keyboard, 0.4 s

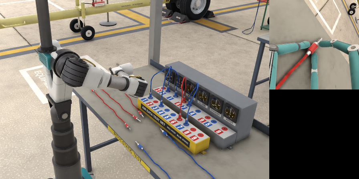R -132 1003 1936, -30 61 74, 69 -39 61, 25, tips 0 -18 199, 17 10 200, -16 10 199. Base. Camera 1020, 0 49 87, 100 -1 0

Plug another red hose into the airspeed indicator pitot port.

> x11 thumb 0 9 0 index -6 -4 1 middle 7 -3 0
